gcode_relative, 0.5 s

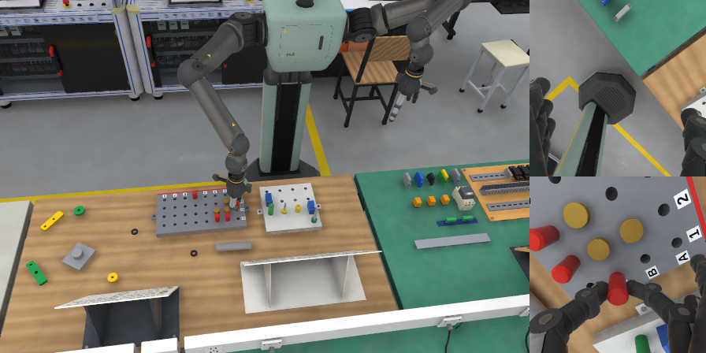R 582 -307 71, 0 0 -100, -91 42 0, 13, tips 0 -16 144, 23 78 145, 0 15 146, -23 78 145. L 405 329 354, 0 0 -100, 72 -69 0, 126, tips 0 76 145, 23 -74 147, 0 -74 147, -23 -74 147. Base. Camera 1535 -375 1379, -63 11 -77, 13 99 4

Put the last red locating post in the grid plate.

T1 G91 G1 X0.6 Y0.0 Z-13.3 A0.0 B0.0 C0.0 S0.1
